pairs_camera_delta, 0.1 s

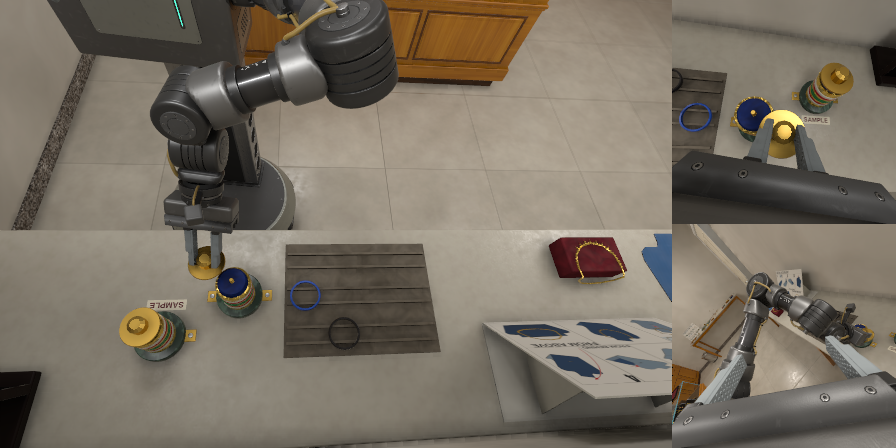R -309 -326 414, 83 46 33, -47 88 -5, 110. L -239 63 643, -14 88 46, -99 -14 -3, 29. Base. Camera 765, 9 -45 -89

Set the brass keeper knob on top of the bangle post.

L: position x=+10 y=+7 z=-2 grip=-6 | base forward=+0 left=+0 turn_left=+0.0
